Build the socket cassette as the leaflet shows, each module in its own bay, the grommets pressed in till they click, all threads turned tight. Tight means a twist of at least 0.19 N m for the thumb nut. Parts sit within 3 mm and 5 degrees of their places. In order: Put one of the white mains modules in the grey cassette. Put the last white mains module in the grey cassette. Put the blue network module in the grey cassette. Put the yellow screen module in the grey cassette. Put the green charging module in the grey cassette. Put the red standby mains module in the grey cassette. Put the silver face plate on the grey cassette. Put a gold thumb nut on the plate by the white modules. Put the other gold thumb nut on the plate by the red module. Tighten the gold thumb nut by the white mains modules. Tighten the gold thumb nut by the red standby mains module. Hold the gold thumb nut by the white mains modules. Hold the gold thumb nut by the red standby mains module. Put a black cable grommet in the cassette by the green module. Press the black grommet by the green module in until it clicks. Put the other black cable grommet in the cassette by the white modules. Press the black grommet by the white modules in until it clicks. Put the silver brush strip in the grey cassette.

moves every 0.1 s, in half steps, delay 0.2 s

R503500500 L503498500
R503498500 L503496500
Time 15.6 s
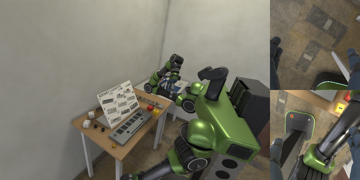C527 R572605458492600501512500599126t500425646i512574647m488574647e546621508 L413755350486599503519500598126t500575645i512426647m488426647e503686336

R503492500e497498497 L503492500e497490500
R503484500e497490497 L500484500e497482500
R503476500e497482497 L500476500e496472501
R503470500e497474497 L500466500e497466500
R503462500e497466497 L503458500e497458500
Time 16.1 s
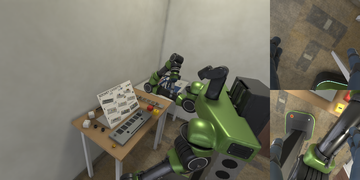C527 R572603458492600501512500599126t500425646i512574647m488574647e546620508 L413753350486599503519500598126t500575645i512426647m488426647e503685336

R503454500e497458497 L503450500e497450500
R503446500e497450497 L503444500e497446500
R503440500e497444497 L501438499e497446500
R503438500e497442497 L501438499e499448501
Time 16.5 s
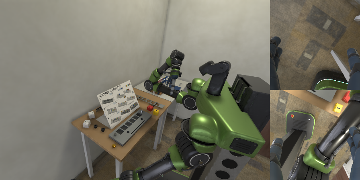C527 R572597458492600501512500599126t500425646i512574647m488574647e546614508 L413746350486599503519500598126t500575645i512426647m488426647e503679336

R503442500e497448497 L503442500e497448500
R503444500e497450497 L501444501e497446500
R503448500e497452497 L501446501e497446500
R503448500e497452497 L501446501e497446500
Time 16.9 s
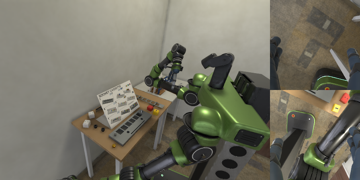C527 R572586458492600501512500599126t500425646i512574647m488574647e546604508 L413736350486599503519500598126t500575645i512426647m488426647e504670336

R503450500e497454497 L503448500e497446500
R504448499e497454497 L503448500e497444500
R504448499e497452497 L501446499e497444500
R503448500e497452497 L501446499e497444500
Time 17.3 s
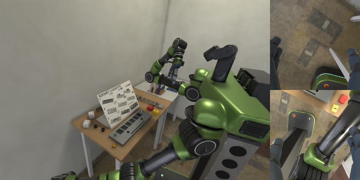C527 R572578458492600501512500599126t500425646i512574647m488574647e546595508 L413727350486599503519500598126t500575645i512426647m488426647e504662337

R503450500e497454497 L501448499e497444500
R503446500e497452497 L503446500e497444500
R503448500e497452497 L503446500e497444500
R503444500e497450497 L501442501e497444500
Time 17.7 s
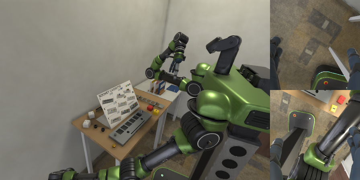C527 R572569458492600501512500599126t500425646i512574647m488574647e546586508 L413718350486599503519500598126t500575645i512426647m488426647e504653336

R503446500e497452497 L503444500e497444500
R503446500e497452497 L501446501e496442501
R503448500e497454497 L503448500e496442501
R503446500e497452497 L503444500e496442501
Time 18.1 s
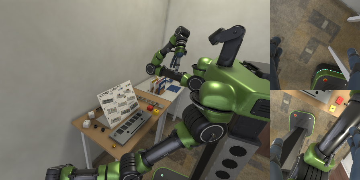C527 R572559458492600501512500599126t500425646i512574647m488574647e546577508 L413709350486599503519500598126t500575645i512426647m488426647e504644336

R503446500e497452497 L501444499e497442500
R503446500e497452497 L501444499e497442500
R504446499e497450497 L501444499e497444500
R504446499e497452497 L503444500e497444500
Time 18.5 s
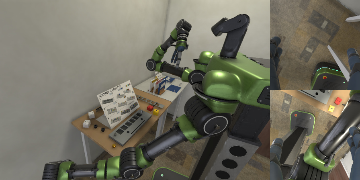C527 R572550458492600501512500599126t500425646i512574647m488574647e546568508 L413700350486599503519500598126t500575645i512426647m488426647e504634336

R503444500e497450497 L503444500e497444500
R503446500e497452497 L503446500e496444501
R503450500e497456497 L501448501e496444501
R503450500e497454497 L501446501e496444501
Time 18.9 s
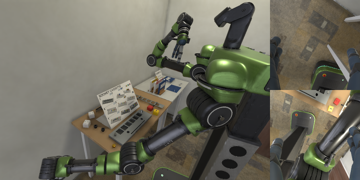C527 R572541458492600501512500599126t500425646i512574647m488574647e546558508 L413691350486599503519500598126t500575645i512426647m488426647e504625336

R503448500e497452497 L503446500e496444501
R503446500e497450497 L503444500e497444500
R504446499e497452497 L503446500e497444500
R504448499e497454497 L503446500e496444501
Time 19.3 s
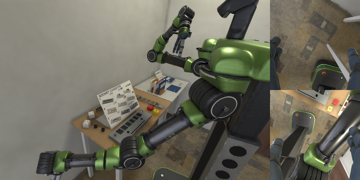C527 R572532458492600501512500599126t500425646i512574647m488574647e546550508 L413682350486599503519500598126t500575645i512426647m488426647e504617336

R503446500e497452497 L503446500e496444501
R503446500e497452497 L501446499e496444501
R503450500e497456497 L501448499e494444500
R503450500e497456497 L501448499e496444501
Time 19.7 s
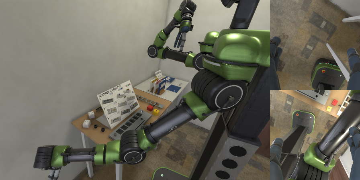C527 R572522458492600501512500599126t500425646i512574647m488574647e546538508 L413672350486599503519500598126t500575645i512426647m488426647e504605336

R503452500e497456497 L503448500e496444501
R503448500e497454497 L503446500e496444501
R504450499e497454497 L503448500e496444501
R504452499e497458497 L503452500e496444501
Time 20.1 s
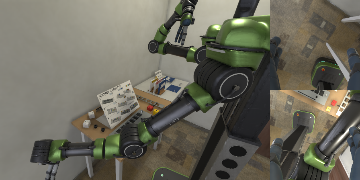C527 R572514458492600501512500599126t500425646i512574647m488574647e546530508 L413664350486599503519500598126t500575645i512426647m488426647e504597336

R504460499e497466497 L503458500e494442500
R503468500e497474497 L503466500e494452500
R503476500 L503476500e494466500
R503486500 L503484500e496482501
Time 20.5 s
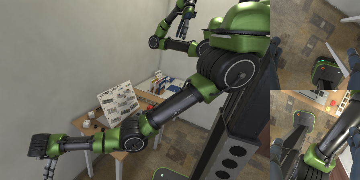C527 R572507458492600501512500599126t500425646i512574647m488574647e546524508 L413657350486599503519500598126t500575645i512426647m488426647e504590336

R503492500
hold
hold
hold
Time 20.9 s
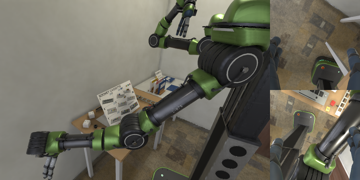C527 R572505458492600501512500599126t500425646i512574647m488574647e546521508 L413655350486599503519500598126t500575645i512426647m488426647e503586336

R504490499e497496497 L503490500e496488501
R504476499e497482497 L503474500e496472501
R503458500e497464497 L503456500e496456501
R503442500e497448497 L503440500e497446500
R506436500e497442497 L503436500e497444500
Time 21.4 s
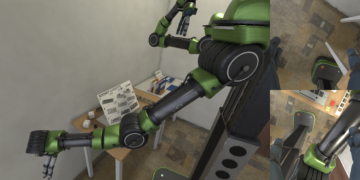C527 R572503458492600501512500599126t500425646i512574647m488574647e546520508 L413653350486599503519500598126t500575645i512426647m488426647e504585336

R506438500e497444497 L503436500e497444500
R504442499e497448497 L503442500e496444501
R503446500e497454497 L503446500e496444501
R503450500e497456497 L503448500e496444501
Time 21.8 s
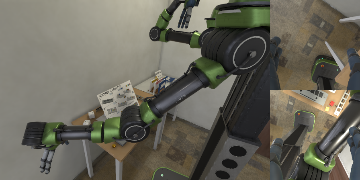C527 R572492458492600501512500599126t500425646i512574647m488574647e546510508 L413642350486599503519500598126t500575645i512426647m488426647e504577336

R503454500e497460497 L503450500e494444500
R503462500e497468497 L503460500e494442500
L503476500e494458500
hold
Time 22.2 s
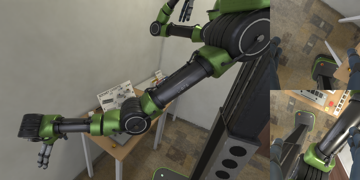C527 R572484458492600501512500599126t500425646i512574647m488574647e546501508 L413634350486599503519500598126t500575645i512426647m488426647e504568336

hold
hold
hold
hold
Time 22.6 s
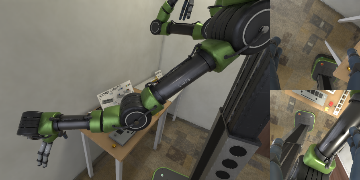C527 R572482458492600501512500599126t500425646i512574647m488574647e546498508 L413632350486599503519500598126t500575645i512426647m488426647e503563336

E502501
R506498500 E519506
E546515
E573524
E583527
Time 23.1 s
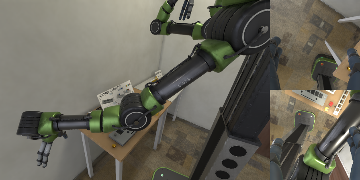C527 R572482458492600501512500599126t500425646i512574647m488574647e546498508 L413632350486599503519500598126t500575645i512426647m488426647e504563336

E568522
hold
hold
hold
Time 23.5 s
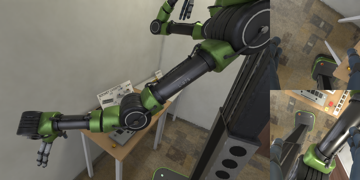C527 R572482458492600501512500599126t500425646i512574647m488574647e546498508 L413632350486599503519500598126t500575645i512426647m488426647e503563336

hold
hold
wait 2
B502497500
B508489499
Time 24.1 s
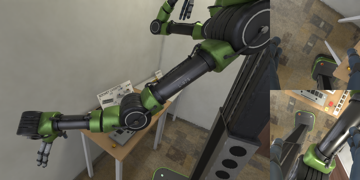C527 R572482458492600501512500599126t500425646i512574647m488574647e546498508 L413632350486599503519500598126t500575645i512426647m488426647e503563336

B518477498
L501496508 B527466498
B533457497
B536452496
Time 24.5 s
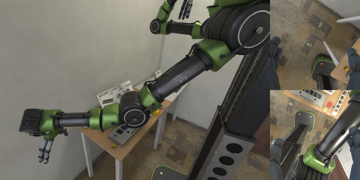C527 R571481463492600502512499599126t500425646i512574647m488574647e545498513 L412632356486599504519499598126t500575645i512426647m488426647e502563342

B537451496
B535454497
B530460497
B523470498
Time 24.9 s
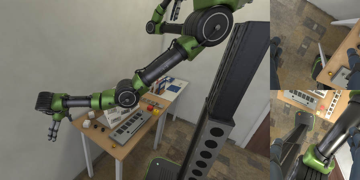C527 R565483492492600500513501599126t500425646i512574647m488574647e541499537 L405632386486599502520501598126t500575645i512426647m488426647e496563366

B514482499
B507493500
B508498499
B516497500
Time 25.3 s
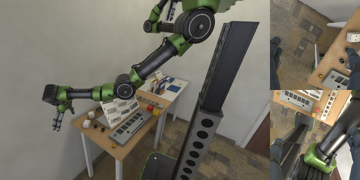C527 R563482505492600501514500599126t500425646i512574647m488574647e537497553 L402632399486599503521500598126t500575645i512426647m488426647e492563383

B527494500
B537492500
B544491500
B547491500
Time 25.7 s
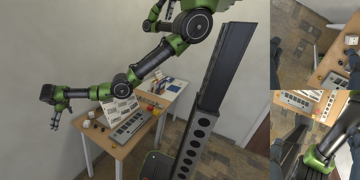C527 R558481506491600502514499599126t500425646i512574647m488574647e532498557 L397631401485599504520499598126t500575645i512426647m488426647e487563387

B546491500
B542491500
B536493500
B527495500
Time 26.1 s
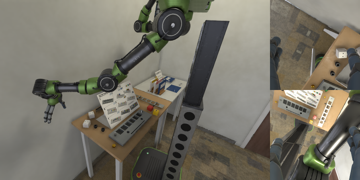C527 R539483522492600501514500599126t500425646i512574647m488574647e517499568 L379632416486599503521500598126t500575645i512426647m488426647e471563398

B517497500
B507498500
hold
hold
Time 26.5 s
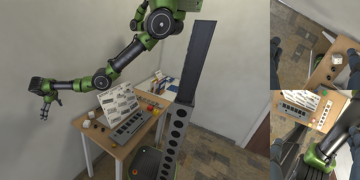C527 R532482526492600501514500599126t500425646i512574647m488574647e508497576 L371632421486599503521500598126t500575645i512426647m488426647e462564405

hold
hold
hold
hold
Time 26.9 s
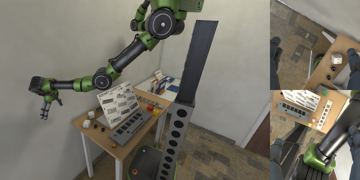C527 R533482526492600501514500599126t500425646i512574647m488574647e507498576 L372631421486599503521500598126t500575645i512426647m488426647e462563406

hold
hold
hold
L514506507t500495500i500505500m500505500
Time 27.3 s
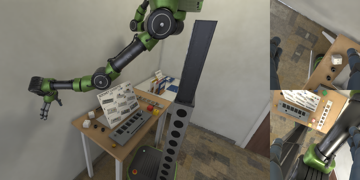C527 R532482526492600501514500599126t500425646i512574647m488574647e507498576 L371632421486599503521500598126t500575645i512426647m488426647e461563406

L525518515499498498500t500488500i500512500m500512500
L546540532498496496500t500488500i500512500m500512500
L562556544497494495500t500489500i500511500m500511500
L578570554497492493500t500489500i500511500m500511500
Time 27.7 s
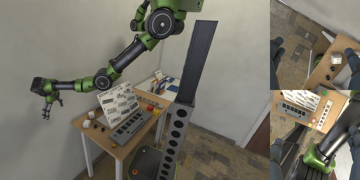C527 R532482526492600501514500599126t500425646i512574647m488574647e507498576 L374634422487599503520500598116t500567646i512434647m488434647e463564406

L587576559498492492500t500489500i500511500m500511500
L592580561498492492500t500489500i500511500m500511500
L592580561498492492500t500489500i500511500m500511500
L590580562497492493500t500494500i500504500m500504500
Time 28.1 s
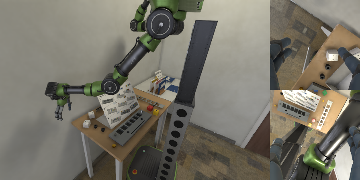C527 R532482526492600501514500599126t500425646i512574647m488574647e507498576 L386646431491600501516501599090t500554646i512447647m488447647e472572410

L588580561497492493500t500492500i500506500m500506500
L585578560498492492500t500498500i500503500m500503500
L580572553498492492500t500496500i500504500m500504500
L564558543499494494500t500493499i500506499m500506499
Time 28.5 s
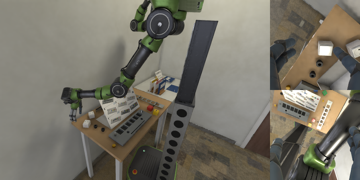C527 R532482526492600501514500599126t500425646i512574647m488574647e507498576 L403662443496600498510502599071t500544646i512456647m488456647e486580415

L547540529498496496500t500480496i500515498m500515498
L525520517499498498500t500495500i500504500m500504500
Lt500505501i500497501m500497501
Li500493501m500493501
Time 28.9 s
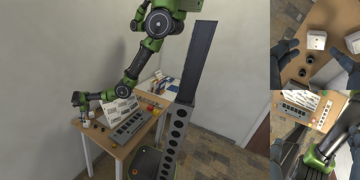C527 R532482526492600501514500599126t500425646i512574647m488574647e507498576 L412669449499600497508503600051t500533644i512465646m488465646e490582416

hold
Lt500503500
hold
hold
L504498498
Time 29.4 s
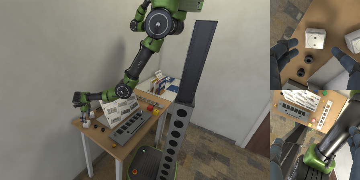C527 R532482526492600501514500599126t500425646i512574647m488574647e507498576 L413670449500600497508503600066t500542646i512459647m488459647e491582417

hold
L504498498
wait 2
L499508498
L496518497
L495536498500498500500
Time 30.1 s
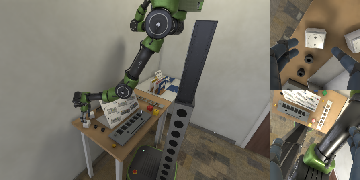C527 R532482526492600501514500599126t500425646i512574647m488574647e507498576 L413670449500600497508503600066t500542646i512459647m488459647e491582417

L495546498
L497546499
L499534498t500496500i500504500m500504500
L502518499t500488500i500512500m500512500
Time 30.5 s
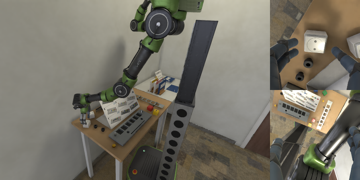C527 R532482526492600501514500599126t500425646i512574647m488574647e507498576 L412675449500600497507503600066t500542646i512459647m488459647e487580417

Li500512500m500512500
Lt500499500i500501500m500501500
Lt500491498i500507499m500507499
Lt500479493i500516496m500516496
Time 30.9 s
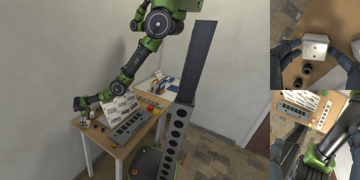C527 R532482526492600501514500599126t500425646i512574647m488574647e507498576 L412680449500600497507503600049t500534646i512467647m488467647e483578418

Lt500467487i500526492m500526492
Lt500469488i500526492m500526492
L502494499i500527492m500527492
L504482498
